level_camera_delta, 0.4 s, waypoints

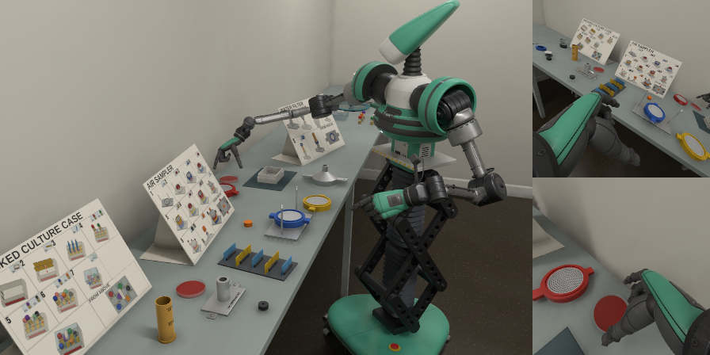R -179 765 2100, 3 91 -42, -100 0 -8, 72, tips 16 -12 123, 15 105 123, 6 43 74, -10 40 66, -21 39 60. L 312 647 1414, -34 57 75, 91 0 41, 68, tips 15 9 124, 15 -103 124, 6 -44 74, -10 -40 66, -21 -39 60. Base. Camera 828, 0 36 93, 100 1 0

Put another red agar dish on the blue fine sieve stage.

R504554493501501500499t500500499i500500500m500500500r500500500l500500500 L500500500500500500501t499500500i500499500m500500500r500500500l500500500 B500500500
